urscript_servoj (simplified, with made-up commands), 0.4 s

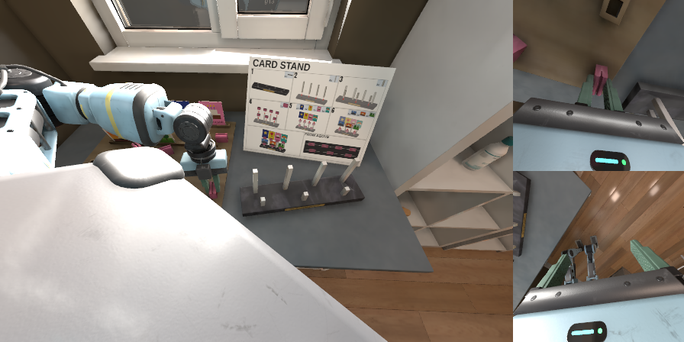R joints 141 62 -78 126 -65 107 -111, 375 -270 287, 1 1 -100, -1 -100 -1, 110. L joints 108 80 -94 135 88 -78 98, 317 311 35, -15 -15 -98, 70 -72 0, 19. Torso joints 351. Base. Head 38 54. Camera 191 45 482, 46 36 -81, 61 -79 0
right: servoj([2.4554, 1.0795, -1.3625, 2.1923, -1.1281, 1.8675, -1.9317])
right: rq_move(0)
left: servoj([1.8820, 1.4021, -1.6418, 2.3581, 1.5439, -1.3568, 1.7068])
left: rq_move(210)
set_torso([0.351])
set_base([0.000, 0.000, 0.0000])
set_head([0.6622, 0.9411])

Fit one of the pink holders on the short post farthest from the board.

right: servoj([2.4574, 1.0795, -1.3612, 2.1904, -1.1266, 1.8693, -1.9325])
left: servoj([2.0140, 1.3640, -1.6546, 2.4094, 1.6325, -1.4322, 1.7144])
left: rq_move(255)
set_torso([0.350])
set_base([0.000, 0.000, 0.0001])
